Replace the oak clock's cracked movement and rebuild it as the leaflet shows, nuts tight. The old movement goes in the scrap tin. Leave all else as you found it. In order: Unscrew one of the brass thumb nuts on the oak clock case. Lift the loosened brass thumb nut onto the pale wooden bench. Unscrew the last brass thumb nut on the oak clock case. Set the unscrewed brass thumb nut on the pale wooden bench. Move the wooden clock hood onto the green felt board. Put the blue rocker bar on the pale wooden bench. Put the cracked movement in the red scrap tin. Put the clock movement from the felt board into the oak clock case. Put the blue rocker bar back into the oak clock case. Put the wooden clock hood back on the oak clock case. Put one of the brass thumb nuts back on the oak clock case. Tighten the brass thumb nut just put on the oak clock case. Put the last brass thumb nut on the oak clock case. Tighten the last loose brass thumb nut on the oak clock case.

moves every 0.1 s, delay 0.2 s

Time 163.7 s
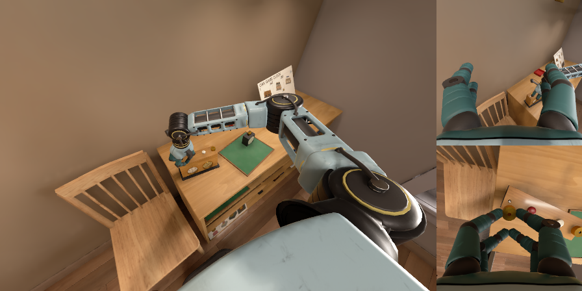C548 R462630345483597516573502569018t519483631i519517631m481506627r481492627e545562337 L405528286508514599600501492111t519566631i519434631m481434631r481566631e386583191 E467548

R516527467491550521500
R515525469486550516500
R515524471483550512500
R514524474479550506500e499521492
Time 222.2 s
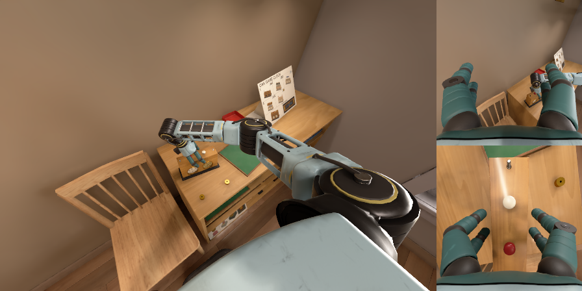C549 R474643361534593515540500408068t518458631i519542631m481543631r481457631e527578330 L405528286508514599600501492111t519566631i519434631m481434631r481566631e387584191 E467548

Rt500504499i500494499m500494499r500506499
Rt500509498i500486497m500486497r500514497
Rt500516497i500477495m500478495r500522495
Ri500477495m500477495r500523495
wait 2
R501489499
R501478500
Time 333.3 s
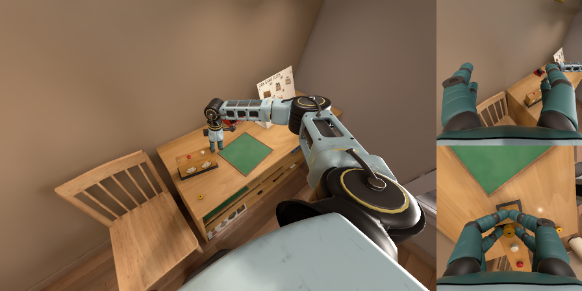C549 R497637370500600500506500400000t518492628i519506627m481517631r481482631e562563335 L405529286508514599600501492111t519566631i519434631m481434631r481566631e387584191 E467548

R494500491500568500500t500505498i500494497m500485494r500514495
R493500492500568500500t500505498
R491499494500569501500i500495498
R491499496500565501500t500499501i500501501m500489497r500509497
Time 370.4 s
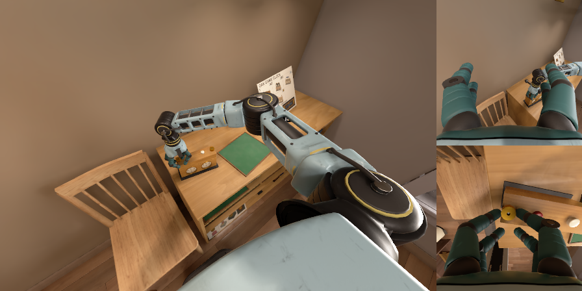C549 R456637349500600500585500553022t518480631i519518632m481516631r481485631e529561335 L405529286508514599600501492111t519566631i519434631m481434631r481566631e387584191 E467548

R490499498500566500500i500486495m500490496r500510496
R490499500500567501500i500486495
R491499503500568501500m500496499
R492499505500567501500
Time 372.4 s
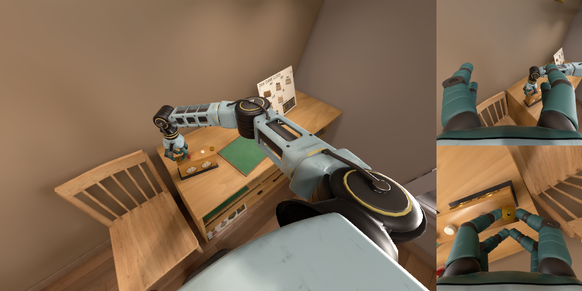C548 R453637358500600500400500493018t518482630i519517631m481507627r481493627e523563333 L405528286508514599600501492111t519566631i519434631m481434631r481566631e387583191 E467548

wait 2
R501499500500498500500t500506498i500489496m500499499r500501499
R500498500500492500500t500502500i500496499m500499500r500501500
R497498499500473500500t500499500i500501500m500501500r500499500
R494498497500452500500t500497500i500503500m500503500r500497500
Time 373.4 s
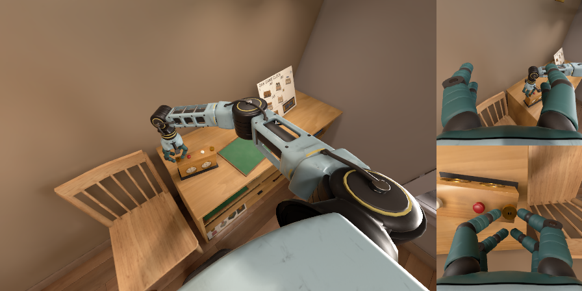C549 R451636357500600500419500441026t518479630i519521631m481510627r481490627e521563332 L405528286508514599600501492111t519566631i519434631m481434631r481566631e387583191 E467548

R498500489500429500500t500500501m500509503r500491503
R500500489500430500500m500509503r500491503
R503500488500430500500m500507502r500493502
R505499489500430500500
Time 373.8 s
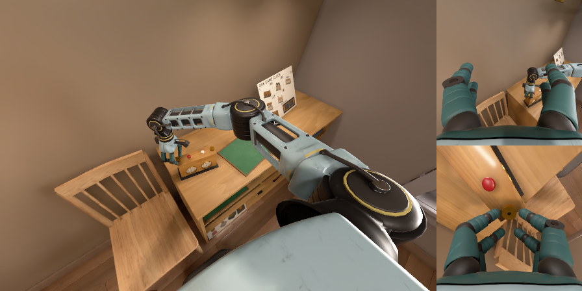C549 R449636353500600500491500400029t518478631i519523631m481517629r481483629e520563332 L405528286508514599600501492111t519566631i519434631m481434631r481566631e387583191 E467548

R508499490500430500500r500497501
R509499491500429500500
R511500493500429500500e508495504
R512500495500429500500
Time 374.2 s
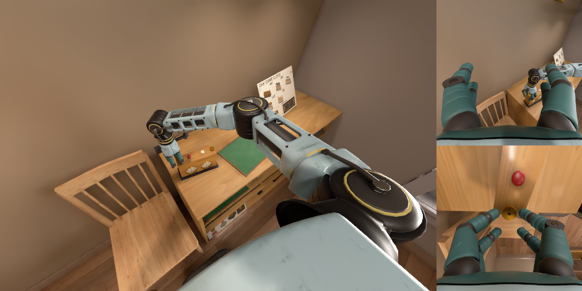C549 R450636350500600500568500427029t518477631i519523631m481522631r481478631e522563333 L405528286508514599600501492111t519566631i519434631m481434631r481566631e387583191 E467548

R513500497500430500500m500501500
R513499500500430500500
R512499502500430500500
R511499504500434500500
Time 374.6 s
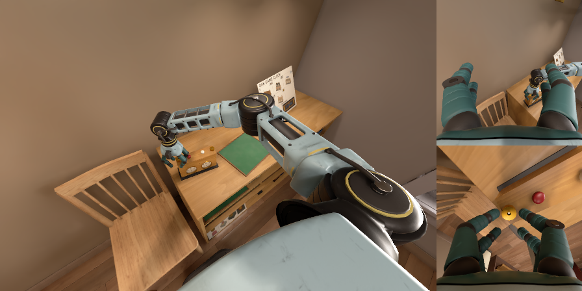C549 R454636348500600500600500503029t518477631i519523631m481523631r481477631e526561334 L405528286508514599600501492111t519566631i519434631m481434631r481566631e387583191 E467548

R508500503500453500500
R505500502500475500500
hold
hold
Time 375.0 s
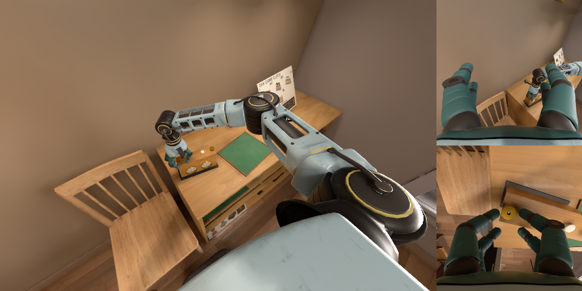C549 R457636349500600500574500567029t518477631i519523631m481523631r481477631e529561335 L405528286508514599600501492111t519566631i519434631m481434631r481566631e387583191 E467548

hold
R501499500500501500500t500506500i500495500m500496500r500505500
R501500500
R500500500500502500500t500506500i500495500r500505500
Rt500501499i500495500m500496500r500505500
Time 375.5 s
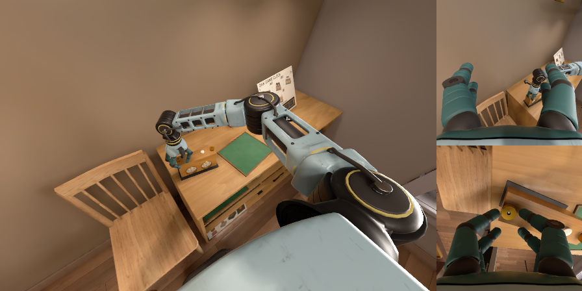C549 R457636349500600500572500569028t518478632i519523631m481523631r481478631e529561335 L405528286508514599600501492111t519566631i519434631m481434631r481566631e387583191 E467548

R501500499500503500500i500495500m500496500r500505500
R501500499500507500500i500499500m500496500
R498500497500526500500t500502500i500497499m500499500r500501500
R494499495500548500500t500506499i500493498m500496499r500505498
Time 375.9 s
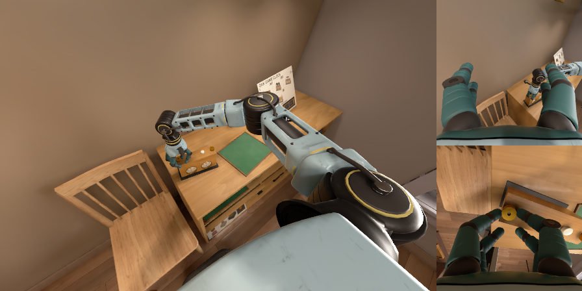C548 R457636350500600500573500568021t518481631i519518632m481518631r481484631e529561335 L405528286508514599600501492111t519566631i519434631m481434631r481566631e387583191 E467548

R492499495500563500500t500509498i500488496m500491497r500509496
R490499497500569500500t500510497i500485495m500489496r500512495
R490499500500570501500i500486494r500509496
R490499502500570501500t500510496i500485494
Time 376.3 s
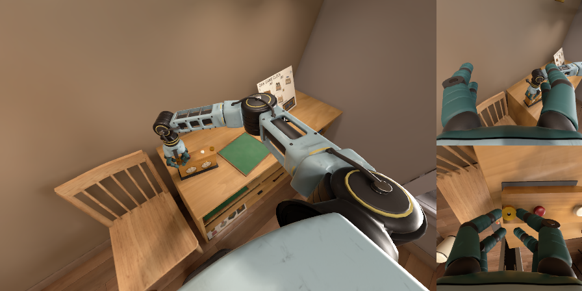C549 R455636348500600500596500528019t518482631i519517632m481514630r481488630e527562335 L405528286508514599600501492111t519566631i519434631m481434631r481566631e387583191 E467548

R491499504500570501500
R492500506500571500500e487500495
R494499508500571500500
R495499509501571500500
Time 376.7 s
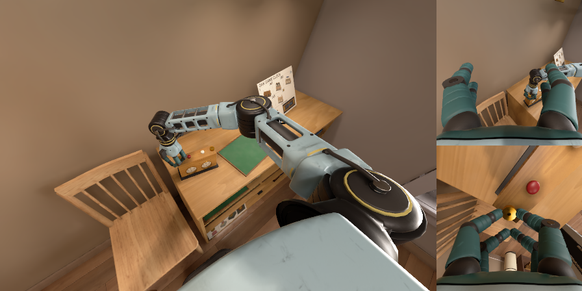C549 R451636349500600499585500448018t518483631i519517631m481508628r481495627e524563333 L405528286508514599600501492111t519566631i519434631m481434631r481566631e387583191 E467548

R498499510501570500500
R500499511501570500500
R503499511500570501500
R505499510500570501500
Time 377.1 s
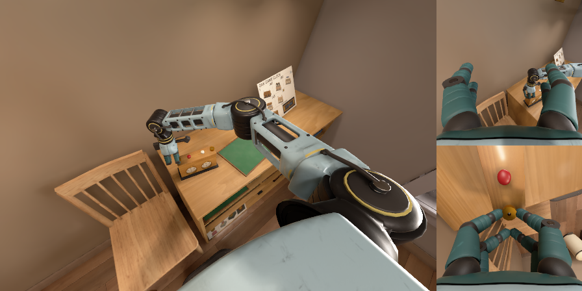C549 R449637352500600500517500401018t518483631i519517631m481508628r481495627e520563332 L405528286508514599600501492111t519566631i519434631m481434631r481566631e387584191 E467548

R507499509500570501500
R509499508500571500500
R510499506500571500500
R511499504500567500500
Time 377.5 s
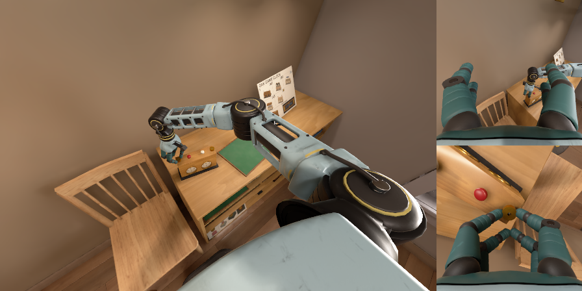C549 R450637356500600500438500422018t518483631i519517631m481508628r481495627e521563332 L405528286508514599600501492111t519566631i519434631m481434631r481566631e387584191 E467548

R508499502500547500500
hold
R503499500500508500500
hold
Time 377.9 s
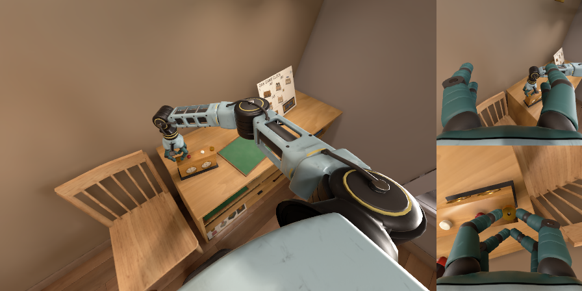C549 R453637358500600500401500487018t518483631i519517631m481508628r481495627e523563333 L405528286508514599600501492111t519566631i519434631m481434631r481566631e387584191 E467548

hold
R501499500
Rt500507498i500488496r500502499
R501499500500498500500t500502500i500496499m500499500r500501500
R500498500500493500500t500499500i500501500m500501500r500499500
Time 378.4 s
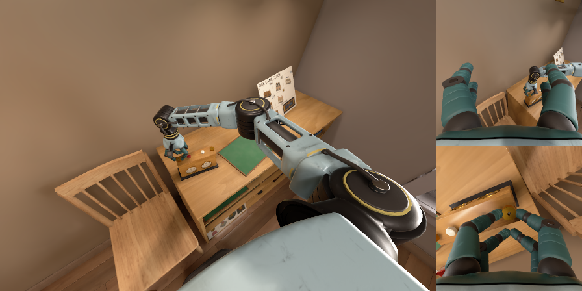C548 R453637358500600500400500494018t518483631i519517631m481508628r481495627e524563333 L405528286508514599600501492111t519566631i519434631m481434631r481566631e387584191 E467548

R497498499500474500500t500497500i500503500m500503500r500497500
R494498497500454500500t500495499i500505499m500505500r500495500
R492499495500439500500t500494499i500506499m500510501r500488502
R493499493500434500500t500496500i500504500m500511502r500487503
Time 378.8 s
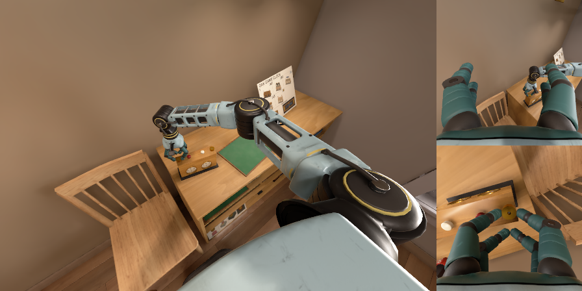C549 R452636358500600500403500477023t518480631i519519632m481510628r481493627e523563333 L405528286508514599600501492111t519566631i519434631m481434631r481566631e387584191 E467548

R494500491501432500500t500499500i500502500m500509502r500488503
R496500490501432500500t500501501m500506502
R498500489500432500500i500499500m500504501
R500499489500432500500r500498501
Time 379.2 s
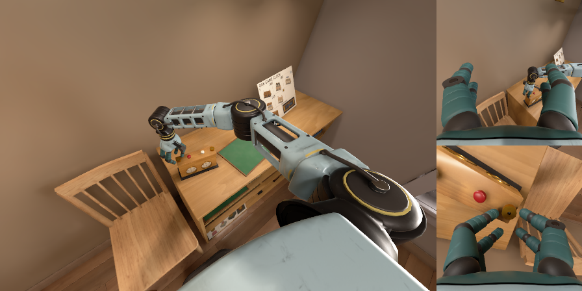C549 R450636355500600500447500415031t518476631i519524631m481520630r481480630e521563332 L405528286508514599600501492111t519566631i519434631m481434631r481566631e387584191 E467548

R502499489500432500500
R504499489500432500500r500499500
R506499490500432500500e506496502
R508499491500432500500e506495503
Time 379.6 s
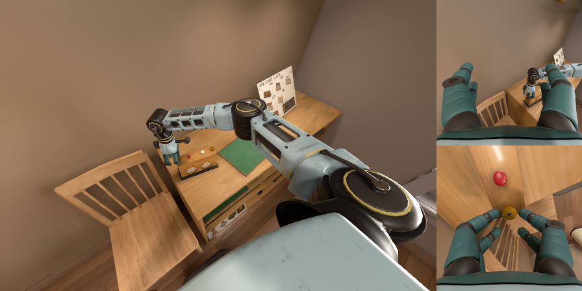C549 R449636352500600500526500403030t518477631i519523631m481523631r481478631e521563332 L405528286508514599600501492111t519566631i519434631m481434631r481566631e387584191 E467548

R510499492500432500500
R511500494500432500500
R512500496500432500500
R512500499500432500500
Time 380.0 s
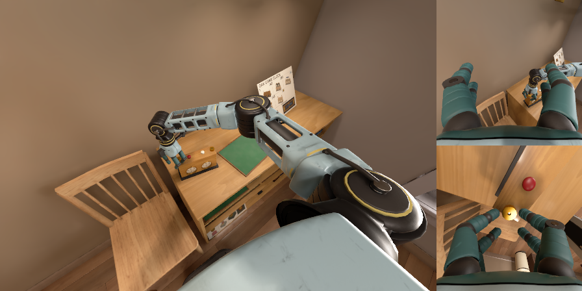C549 R451637349500600500588500453030t518477631i519523631m481523631r481477631e523562333 L405529286508514599600501492111t519566631i519434631m481434631r481566631e387584191 E467548

R512500501500432500500
R511499503500436499500
R508499502500455499500
R505499501500476500500
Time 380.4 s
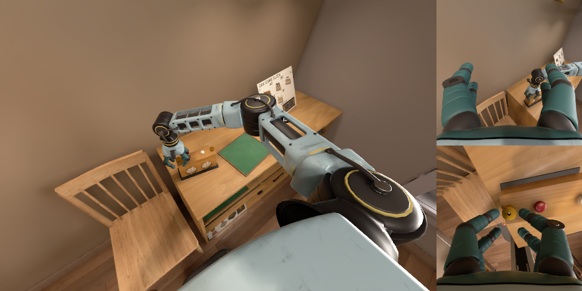C549 R455637349500600500595500532030t518477631i519523631m481523631r481477631e527562334 L405529286508514599600501492111t519566631i519434631m481434631r481566631e387584191 E467548

hold
hold
hold
R501500500500501500500t500506500i500495500m500496500r500504500
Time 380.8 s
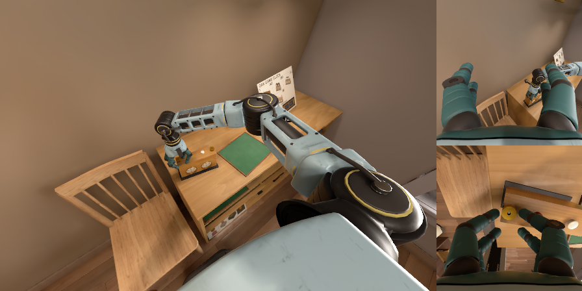C549 R456637349500600500581500559030t518477631i519523631m481523631r481477631e529562335 L405529286508514599600501492111t519566631i519434631m481434631r481566631e387584191 E467548

R502501500
R501501499500502500500i500495500r500504500
R501500499500502500500t500501499i500495500m500496500r500504500
R501500499500503500500i500495500m500496500r500504500
R501500499500507500500i500499500r500504501
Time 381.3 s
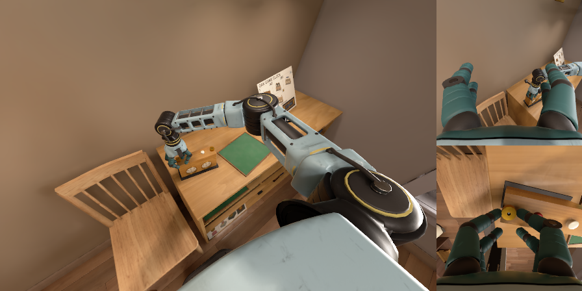C549 R456637349500600500582500558021t518481632i519519631m481520631r481481631e529562335 L405529286508514599600501492111t519566631i519434631m481434631r481566631e387584191 E467548

R498500498500525500500i500498499m500499500r500501500
R494500497500546500500t500504499i500494498m500497499r500504499
R491499497500561500500t500508498i500489496m500492497r500508496
R490499498500566500500t500510497i500486495m500489496r500511495
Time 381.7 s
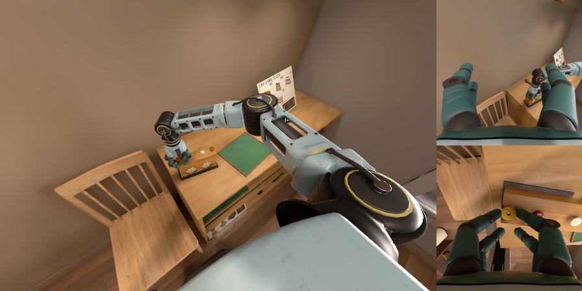C549 R456637349500600500587500549021t518481631i519518632m481516631r481484631e528562335 L405529286508514599600501492111t519566631i519434631m481434631r481566631e387584191 E467548

R490499501500567501500
R491499503500568501500i500485495
R492499505501568501500r500503499e487499497
R493499507500568500500
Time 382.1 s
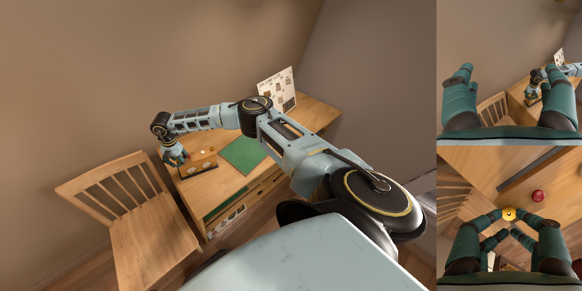C549 R452637348500600499597500476018t518483631i519517631m481508628r481493627e525563334 L405529286508514599600501492111t519566631i519434631m481434631r481566631e387584191 E467548

R495499508500567500500
R497499509500567500500
R499500510501567500500
R501500511501568500500
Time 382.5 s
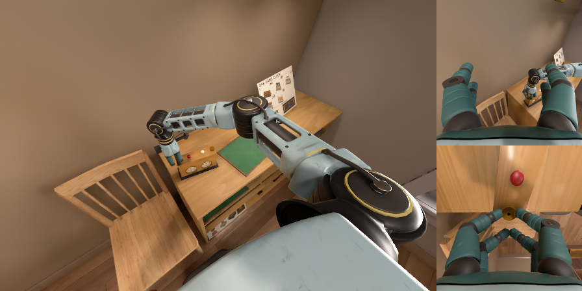C548 R449636351500600499549500413018t518483631i519517631m481507627r481494627e521562333 L405528286508514599600501492111t519566631i519434631m481434631r481566631e387583191 E467548

R503499511500568501500
R505499510500568501500
R507499509500567501500
R509500508500567500500
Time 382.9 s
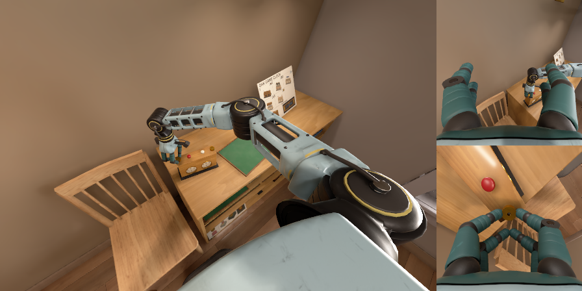C548 R449636354500600500471500404018t518483631i519517631m481507627r481494627e520563332 L405528286508514599600501492111t519566631i519434631m481434631r481566631e387583191 E467548

R510500506500567500500
R511500504500564500500
R509499502500545500500
R506499501500524500500
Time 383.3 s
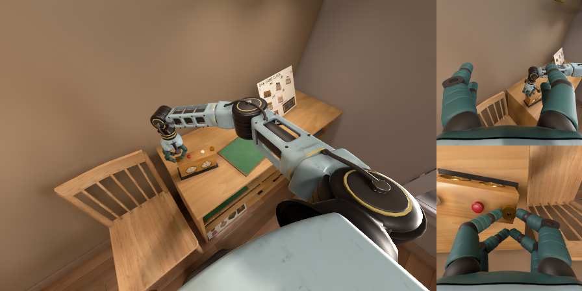C548 R451636357500600500411500455018t518483631i519517631m481507627r481494627e522563333 L405528286508514599600501492111t519566631i519434631m481434631r481566631e387583191 E467548

hold
hold
hold
R501499500500498500500t500506499i500489496r500501500
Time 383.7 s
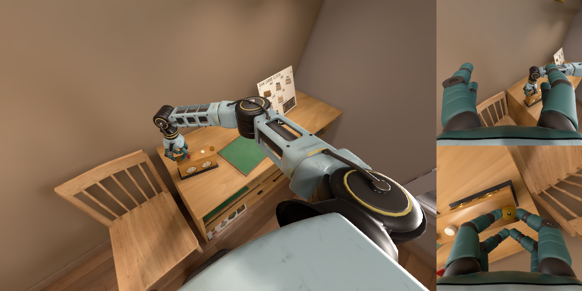C548 R453636358500600500400500494018t518483631i519517631m481507627r481494627e524563333 L405528286508514599600501492111t519566631i519434631m481434631r481566631e387583191 E467548

R500498500500493500500t500502500i500496499m500499500
R497498499500474500500t500499500i500501500m500501500r500499500
R494499497500453500500t500497499i500503500m500503500r500497500
R493499495500438500500t500495499i500505499m500505500r500495500
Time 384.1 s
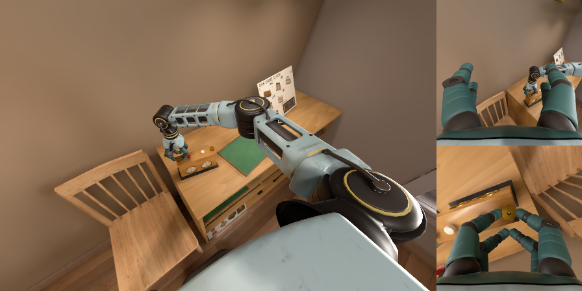C548 R453636358500600500401500489019t519482631i519518632m481507628r481493628e523563333 L405528286508514599600501492111t519566631i519434631m481434631r481566631e387583191 E467548

R493499493500433500500t500494500i500506499m500510502r500489502
R494499491500431500500t500497501m500511503r500488503
R495499489500431500500i500502500m500510503r500489503
R498500489500431500500m500507502
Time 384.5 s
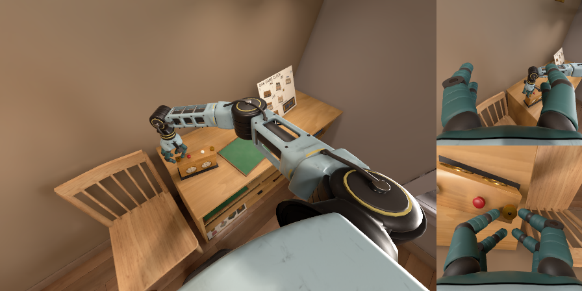C549 R450636356500600500432500427030t519477631i519523631m481514628r481487628e521563332 L405528286508514599600501492111t519566631i519434631m481434631r481566631e387583191 E467548

R500500489500432500500i500499500r500496501
R502500489500432500500
R505499489500431500500m500502500
R507499490500431500500r500499500
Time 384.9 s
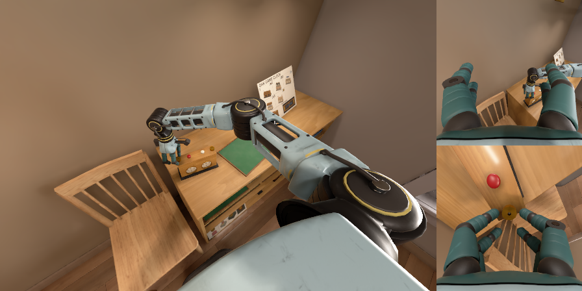C549 R449636353500600500507500400031t519477631i519524631m481522631r481478631e520563332 L405528286508514599600501492111t519566631i519434631m481434631r481566631e387583191 E467548

R509499491500431500500e508496503
R510500493500432500500e508495503
R511500494500432500500
R512500496500431500500
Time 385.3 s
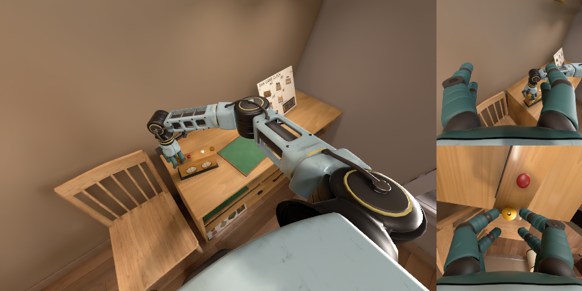C549 R451636349500600500578500438031t519477631i519524631m481523631r481477631e523563333 L405528286508514599600501492111t519566631i519434631m481434631r481566631e387583191 E467548

R513499499500431500500
R512499501500431500500
R511500503500435500500
R508500503500455500500
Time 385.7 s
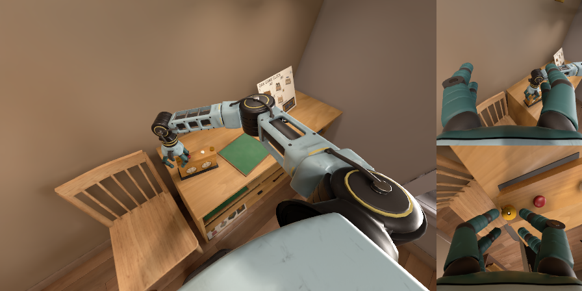C549 R454637348500600500599500516031t519477631i519524631m481523631r481477631e526562334 L405529286508514599600501492111t519566631i519434631m481434631r481566631e387584191 E467548

R505500502500476500500
hold
hold
hold
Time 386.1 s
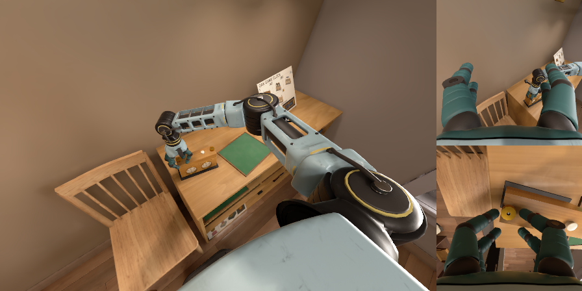C549 R456637349500600500579500561031t519477631i519524631m481523631r481477631e529562335 L405529286508514599600501492111t519566631i519434631m481434631r481566631e387584191 E467548

R501499499500501500500t500506500i500495500m500496500r500504500
hold
R501499499500502500500t500506500i500495500m500496500r500504500
Rt500501500i500495500m500496500r500504500
R501499499500503500500i500495500m500496500r500504500
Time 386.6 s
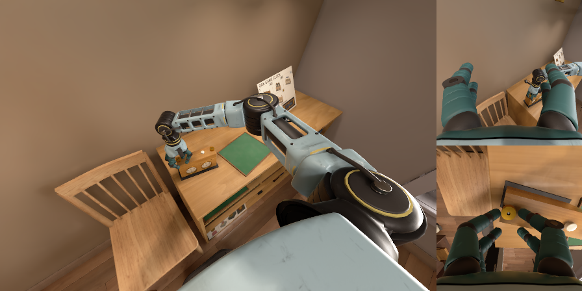C549 R456637349500600500579500561024t519480631i519521631m481521631r481479631e529562335 L405529286508514599600501492111t519566631i519434631m481434631r481566631e387584191 E467548

R501499499500507500500i500499500m500496500r500504500
R498500497500526500500t500502499i500498499m500500501r500500501
R494500496500546500500t500506498i500494498m500496499r500504499
R491500497500561500500t500509497i500489496m500492497r500508497
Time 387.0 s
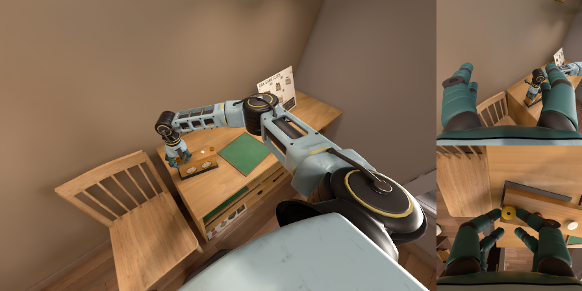C549 R456637349500600500581500558021t519481632i519518632m481517631r481484631e529562335 L405529286508514599600501492111t519566631i519434631m481434631r481566631e387584191 E467548

R490499498500566500500t500511496i500486495m500488495r500511495
R490499501500568500500t500510497m500491496
R491499503500568501500i500485495r500506498
R492499505501569501500r500503499
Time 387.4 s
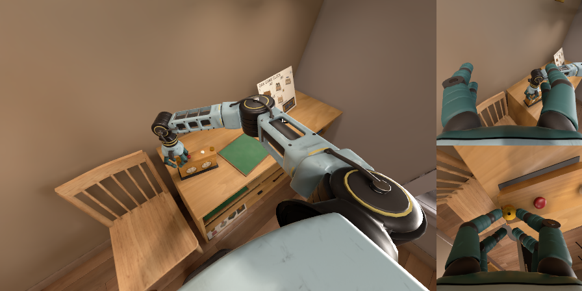C548 R454637348501600499600499500019t518483631i519517631m481511629r481490629e526562334 L405529286508514599600501492111t519566631i519434631m481434631r481566631e387584191 E467548

R493499506501568500500e488499496
R495499508500568500500
R496499510500568500500
R498499510500568501500
